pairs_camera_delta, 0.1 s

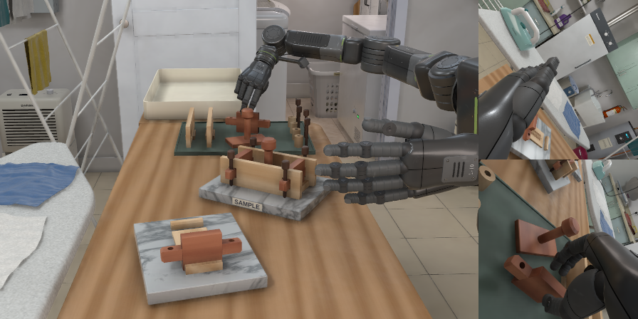R 27 -136 1605, -33 90 30, -25 23 -94, 33, tips 15 23 124, 23 71 126, 6 71 125, -10 40 66, -21 39 59. L 171 -38 733, -58 -34 74, 81 -33 48, 28, tips 55 -104 74, 26 -141 101, 5 -153 102, -17 -145 97, -40 -123 85. Base. Camera 506, 0 -94 -35

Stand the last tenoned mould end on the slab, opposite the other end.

R: position x=+0 y=+12 z=+4 grip=+1 thumb thumb_x=+0 thumb_y=+0 thumb_z=+0 index index_x=+0 index_y=+0 index_z=+0 middle middle_x=+0 middle_y=+0 middle_z=+0 ring ring_x=+0 ring_y=+0 ring_z=+0 little little_x=+0 little_y=-1 little_z=+0 | L: position x=+0 y=+0 z=+0 rotation rx=+0.1 ry=+0.0 rz=+0.0 index index_x=+0 index_y=-3 index_z=-4 middle middle_x=+0 middle_y=+0 middle_z=+0 ring ring_x=+0 ring_y=+0 ring_z=+0 little little_x=+0 little_y=+0 little_z=+1 | base forward=+0 left=+0 turn_left=+0.0
